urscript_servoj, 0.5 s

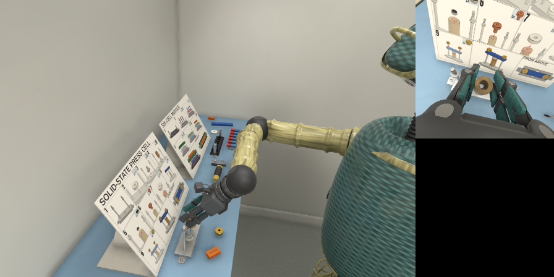R joints 83 -3 94 116 43 95 85, 523 355 109, 58 33 -75, 49 -87 0, 33. Torso joints 620. Base. Camera 84 816 737, 56 -68 -47, -76 -64 3
servoj([1.4437, -0.0541, 1.6422, 2.0218, 0.7586, 1.6518, 1.4787])
rq_move(181)
set_torso([0.620])
set_base([0.000, 0.000, 0.0000])

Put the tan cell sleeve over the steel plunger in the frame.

servoj([1.4359, -0.0524, 1.6281, 2.0075, 0.7431, 1.6314, 1.4734])
rq_move(194)
set_base([0.000, 0.000, 0.0003])
